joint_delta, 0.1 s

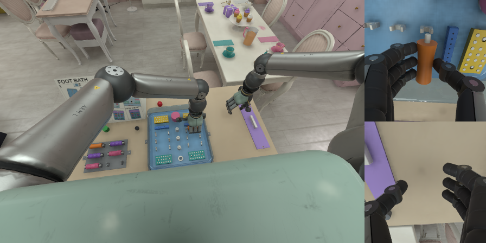R joints 91 53 -122 91 -58 0 37, 513 -379 118, 0 1 -100, 0 100 1, 53, tips 0 -36 145, 23 34 147, 0 34 147, -23 34 147. L joints 77 -10 -112 72 -68 -6 -7, 440 -115 85, 0 0 -100, 100 0 0, 22, tips 0 20 145, 23 -19 147, 0 -19 147, -23 -20 146. Torso joints 855. Base. Camera 120 -11 782, 46 -6 -89, -12 -99 0

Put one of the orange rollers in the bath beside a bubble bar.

R501500501503499499502499t500500500i500500500m500500500r500500500 L500502500504500499501485t500490497i500505498m500505498r500506498 B500500500
